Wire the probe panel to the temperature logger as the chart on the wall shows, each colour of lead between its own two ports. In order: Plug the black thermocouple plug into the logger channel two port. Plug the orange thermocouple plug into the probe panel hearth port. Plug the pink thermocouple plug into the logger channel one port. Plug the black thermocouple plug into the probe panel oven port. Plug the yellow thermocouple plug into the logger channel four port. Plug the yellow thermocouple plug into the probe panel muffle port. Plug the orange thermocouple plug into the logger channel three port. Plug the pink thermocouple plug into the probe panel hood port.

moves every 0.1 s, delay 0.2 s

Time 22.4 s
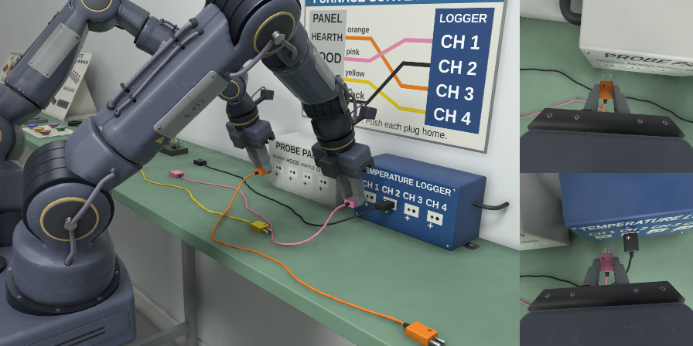C516 R548581492532591527564500423024e498492414 L503581546531591526565500424023e418488523

hold
R500499500499500500500 L499499500
R504500503 L504500503
R507500507499499500500 L508500506499500501500
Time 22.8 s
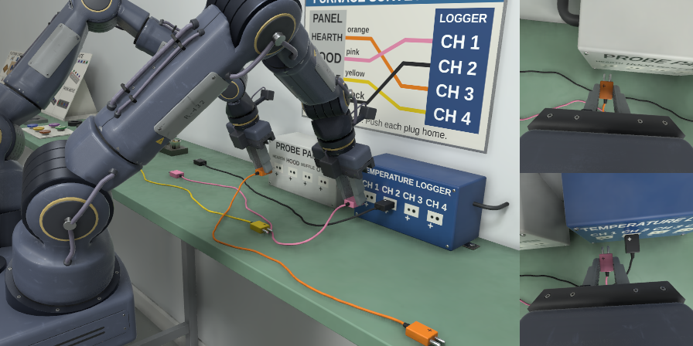C516 R548581493532591527564500423024e498492414 L503581546531591526564500423023e417488523

R508500508 L508501508
R507499508 L508499507500500500500
R507498507 L507499506
R507499507 L507499507501500499500
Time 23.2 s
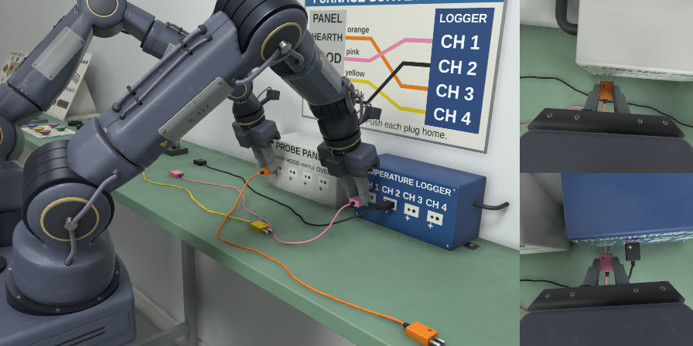C516 R551582495531592526564500423024e500494416 L507582549530592525564500423023e420490525

R508500508501500498500 L508499509502500498500
R508500508502500498500 L509499509502500497500
R508500507502500498500
hold
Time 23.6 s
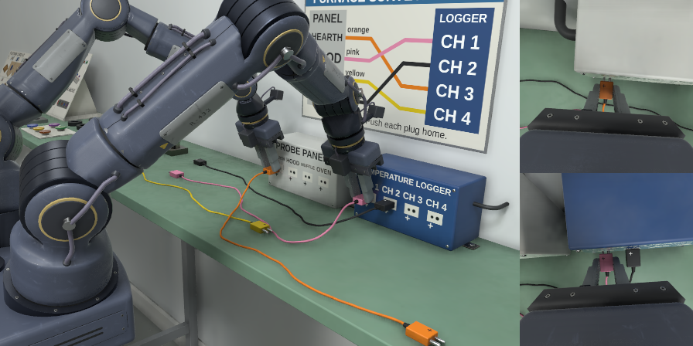C516 R553582497531592525564499423024e501496419 L508582550530592526564501423023e422492525

R502500502500500499500 L505499506502500498500
R498499499500500500500 L503499504501500498500
L502499503501500498500
R498499499500500500500
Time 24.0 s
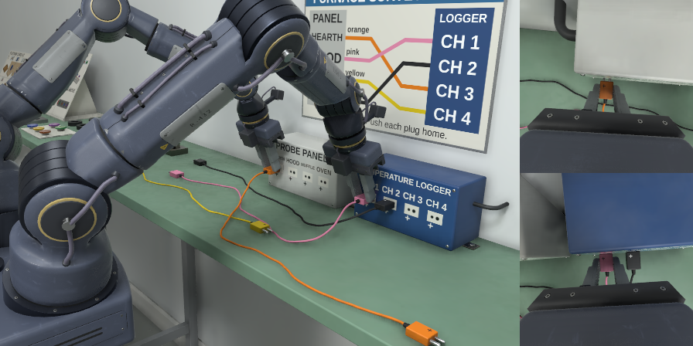C516 R554582497531591526564499424024e502497419 L508581550529592525564501423023e422493526

hold
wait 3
L503500504502500498500
L504500505503500497500
L506500506503500495500
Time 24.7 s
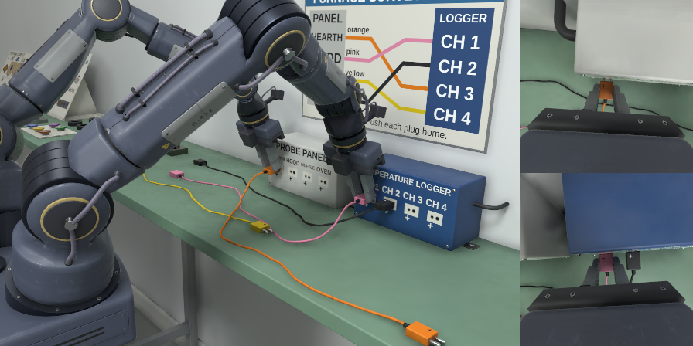C516 R554582497531591526564500424024e501497419 L508581550529592525564500423023e421492526

L508500508504500495500
L509500509504500495500
hold
hold
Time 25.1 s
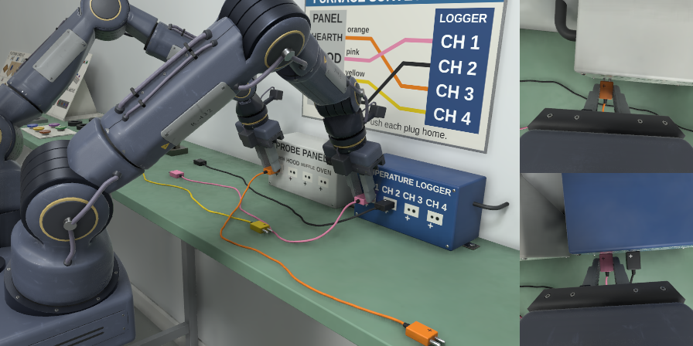C516 R554582497531591526564500424024e502497419 L508582550530592526564501424023e421492525

L506499507501500498500
L503499504500500500500
L502499503500500499500
hold
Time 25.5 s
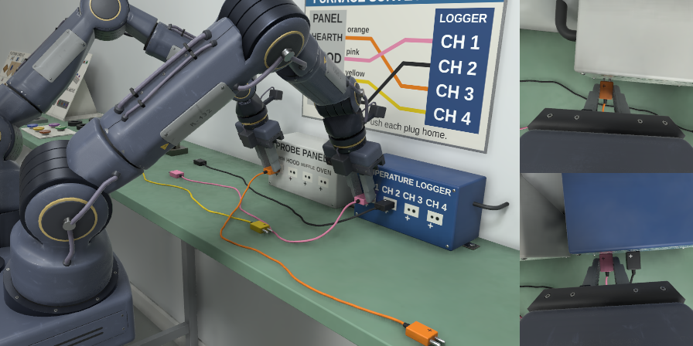C516 R554582497532591526564500424024e502497419 L508582550530592526565501424023e422492525

hold
L503499504500500499500
L505499505500500500500
L507499507
